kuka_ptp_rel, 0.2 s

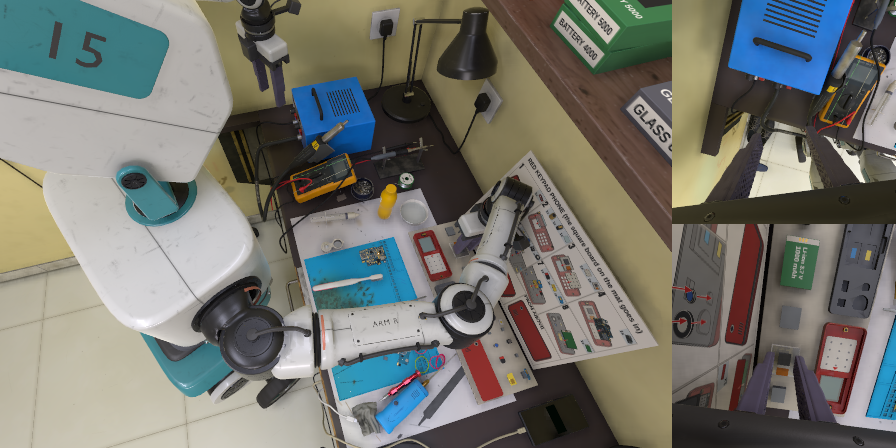R joints 85 36 -94 56 92 -83 135, 589 -323 41, -3 1 -100, -90 43 3, 27. L joints 126 53 -109 106 113 -94 50, 423 259 250, 0 0 -100, 0 -100 0, 60. Torso joints 306. Base. Camera 82 -364 898, 31 33 -89, 75 -66 2

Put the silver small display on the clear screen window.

R: PTP_REL {A1 -0.75, A2 0.05, A3 0.01, A4 0.20, A5 -0.29, A6 0.71, A7 0.18}
